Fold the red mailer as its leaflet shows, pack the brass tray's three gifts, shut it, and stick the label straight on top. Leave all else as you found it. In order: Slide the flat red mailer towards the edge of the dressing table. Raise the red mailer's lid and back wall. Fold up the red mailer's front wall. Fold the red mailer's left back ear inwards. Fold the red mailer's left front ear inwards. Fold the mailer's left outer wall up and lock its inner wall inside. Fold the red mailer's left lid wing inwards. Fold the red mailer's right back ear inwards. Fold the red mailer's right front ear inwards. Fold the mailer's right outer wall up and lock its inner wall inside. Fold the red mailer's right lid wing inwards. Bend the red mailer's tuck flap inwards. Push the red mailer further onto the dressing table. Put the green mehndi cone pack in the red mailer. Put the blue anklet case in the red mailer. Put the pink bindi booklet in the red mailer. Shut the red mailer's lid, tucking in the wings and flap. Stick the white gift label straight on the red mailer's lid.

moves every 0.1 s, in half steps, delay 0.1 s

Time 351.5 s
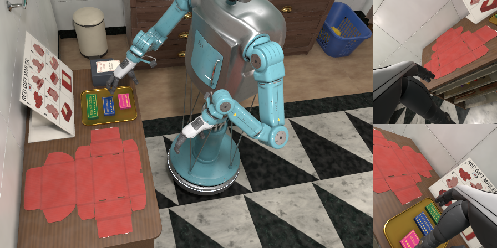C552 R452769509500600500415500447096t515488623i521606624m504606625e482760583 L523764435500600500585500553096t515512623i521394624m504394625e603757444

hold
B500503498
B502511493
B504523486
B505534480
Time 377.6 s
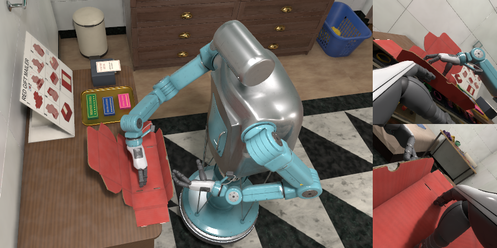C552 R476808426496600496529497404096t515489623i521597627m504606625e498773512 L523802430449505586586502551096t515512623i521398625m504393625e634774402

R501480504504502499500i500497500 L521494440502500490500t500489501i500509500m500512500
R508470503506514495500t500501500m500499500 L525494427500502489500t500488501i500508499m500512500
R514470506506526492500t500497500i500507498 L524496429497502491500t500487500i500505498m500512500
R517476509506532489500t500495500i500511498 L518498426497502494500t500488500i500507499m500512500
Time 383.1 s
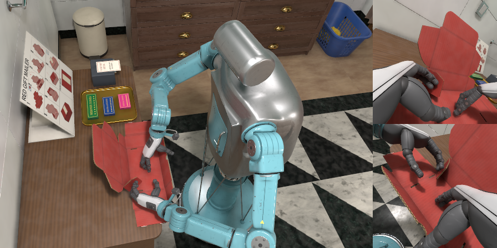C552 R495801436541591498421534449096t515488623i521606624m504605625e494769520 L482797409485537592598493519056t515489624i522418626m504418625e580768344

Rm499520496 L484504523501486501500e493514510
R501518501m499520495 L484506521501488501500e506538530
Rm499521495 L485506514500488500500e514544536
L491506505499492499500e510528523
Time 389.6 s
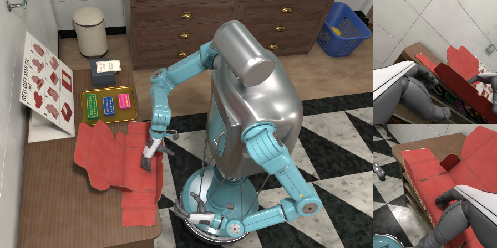C552 R496802436541591498422534448096t515488623i521606624m504602626e494770520 L522810399448509585585500552057t515489624i521417626m504417626e629776386

Rm495516498
Rm495517497
Rm495518497
Rm495519497
Rm495519496
Rm495520496
hold
Rm495521495
hold
Rm495522495
Rm495523495
Rm495523494
R496518504 L497500497
R496502504m495524494 L487480474
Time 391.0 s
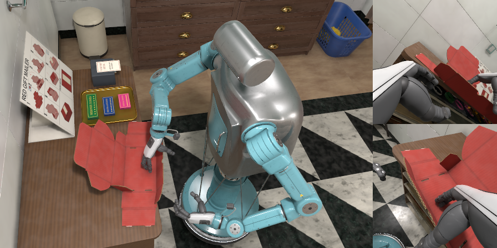C552 R496801436541591498422534448096t515488623i521606624m504604626e494770520 L522810399448509585585500552057t515489624i521417626m504417626e629776386

R496484504m495524494 L472456447499502499500e491482440
R498482507503502494500 L455456446493512498500e468480407
R502486511502504496500m501495501 L442474461486522497500
R502496517501506499500m504483505 L435488471482528492500
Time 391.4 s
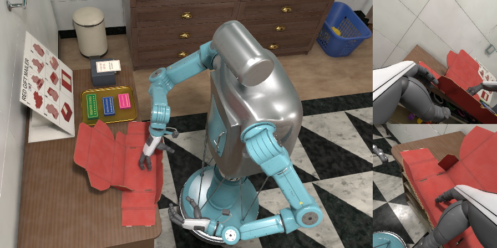C552 R496798437543590499422537450096t515488623i521606624m499627620e493768520 L515803390453512588588501547057t515489624i521417626m504417626e626773374

R502500517501506499500m504482505 L433490475482530492500
R502500517500506500500m503488502 L433490475480530494500
R504500519500506500500 L433490475479530492500
R504502519500506500500 L426492482478526493500
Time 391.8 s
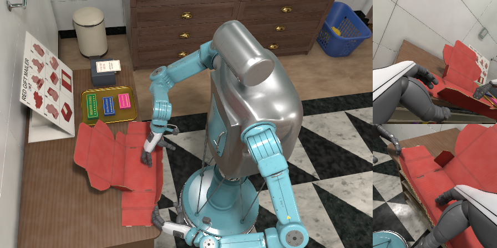C552 R496798441543590497419537454096t515488623i521606624m504607625e494769523 L502801384475527593597501526057t515489624i521417626m504417626e608770353

R504502516501506499500 L416492488476520495500
R504500516501506499500 L405492495475516496500
R502500517499506499500 L397492500473512498500e390490482
R502500517499506499500 L391490506473510498500
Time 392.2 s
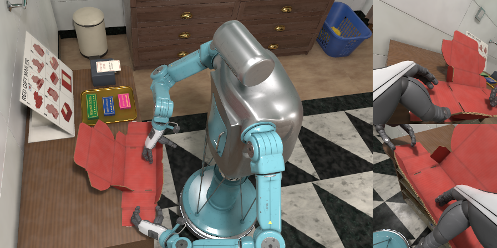C552 R497798444543590495418538458096t515488623i521606624m504606625e494770526 L484800382490544589599500511057t515489624i521417626m504417626e586766343

R504500519500506500500 L394490506473508498500
R506502516 L428500504480506499500
R507502513500504500500 L473514503
R510504507 L499522501
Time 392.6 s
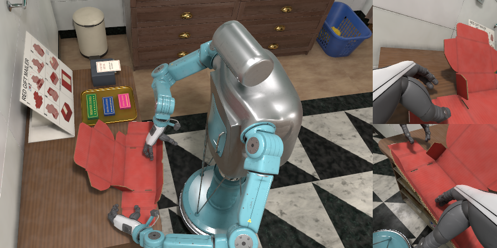C552 R498798448543590493416538461096t515488623i521606624m504606625e495771530 L466801383496557582600500505057t515489624i521417626m504417626e564766344

R514506503 L504524499
R515510502 L503522500
R514510501 L504522502
R511506503500496500500 L511516500500496500500
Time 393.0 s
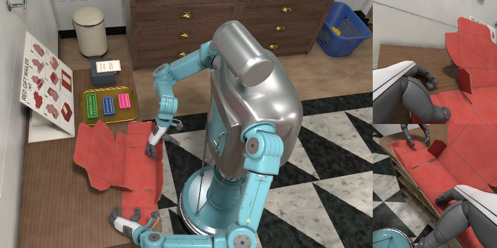C552 R501800449543590493416538462096t515488623i521606624m504606625e497772531 L467806383496557582600500505057t515489624i521417626m504417626e564768346

R505502506500494500500 L521506499500492500500
R503500509500492500500 L530504500500490500500
R503500509500490500500 L531504501500490500500m499502499
R503500509500490500500 L531504501500492497500
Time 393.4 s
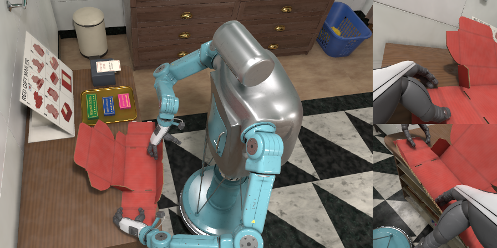C552 R502800450543590495418537458096t515488623i521606624m504606625e497772532 L471807383491557581599501511057t515489624i521417626m505416626e569768345

R503500509500490500500 L531502501500492497500m498503500
R503500509500490500500 L531502501500490497500
R503500509500492500500 L531502501500490500500
R501500510500492500500 L531504501500492500500m499503500
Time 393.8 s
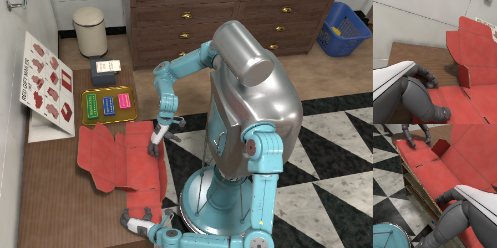C552 R503800452544590498421537452096t515488623i521606624m504606625e497771534 L477806383485557580598501518057t515489624i521417626m504417625e577765342

R501500510500490500500 L530502503500492497500m499503500
R487494501 L517482501500494497500
R468490489 L503458500501498499500
R466490472 L518462502513498502500m500499500
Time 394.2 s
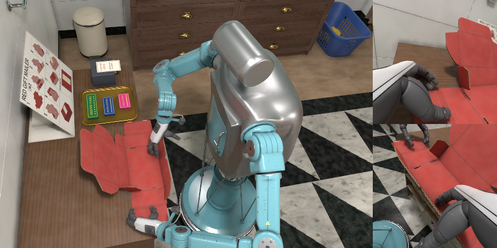C552 R501799453544590500423537448096t515488623i521606624m504606625e496770536 L481804383481558580597500523056t515489624i521417626m503419625e583761339

R476494459e483488461 L552488509524494505500m501498500
R483496453 L572506513532492508500
R485498451 L575508510534492510500
R483498450500500500500 L575510510534492510500e588548563
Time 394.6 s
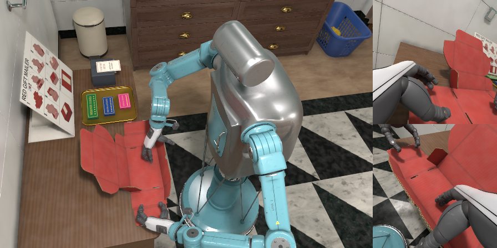C552 R496798444544590501424538448096t515488623i521606624m504606625e493768529 L492800385475542588596500527056t515489624i521417626m504418625e593761341

R482498451 L577510513532490508500
R488498467 L584506523524484505500
L594504533514476501500
L596502539510472496500
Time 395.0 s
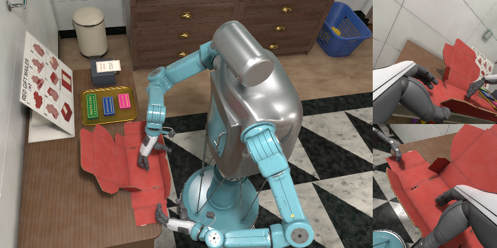C552 R493798436544590501424538448096t515488623i521606624m504606625e492767519 L509801389464523591593499537056t515489624i521417626m504418625e613769355

L595502538509472497500
L564502525506482497500
hold
R499502499 L501500501
